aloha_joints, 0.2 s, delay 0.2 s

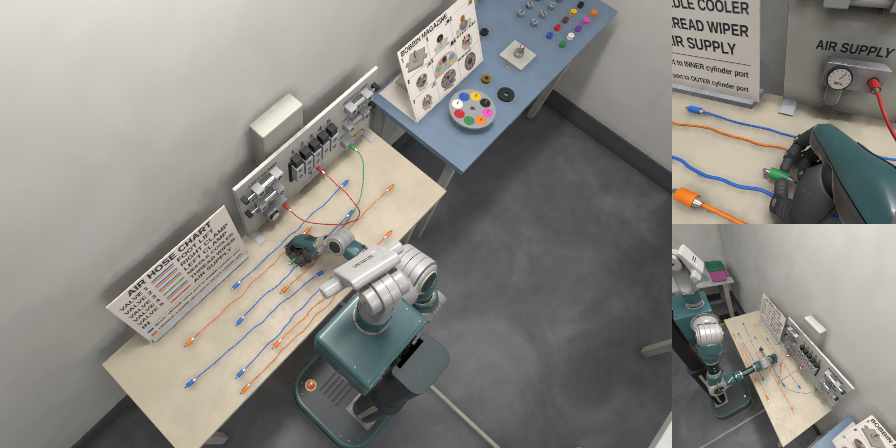R joints -15 13 -2 103 40 -47 6, 418 -107 2, 1 53 -85, 100 -4 -1, 1, tips 18 33 107, 19 55 109, 7 44 64, -10 41 57, -21 41 51. Torso joints 783. Base. Camera -30 269 1702, 23 -31 -92, -73 -68 4
[-0.268, 0.224, -0.034, 1.796, 0.701, -0.822, 0.108, 0.01, 0.018, 0.033, 0.107, 0.019, 0.055, 0.109, 0.007, 0.044, 0.064, -0.010, 0.041, 0.057, -0.021, 0.041, 0.051, 0.783, 0.000, 0.000, 0.000]

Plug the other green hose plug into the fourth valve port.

[-0.253, 0.224, -0.038, 1.776, 0.705, -0.817, 0.103, 0.00, 0.018, 0.040, 0.103, 0.020, 0.045, 0.103, 0.007, 0.045, 0.063, -0.011, 0.043, 0.055, -0.021, 0.042, 0.051, 0.783, 0.000, 0.000, 0.000]
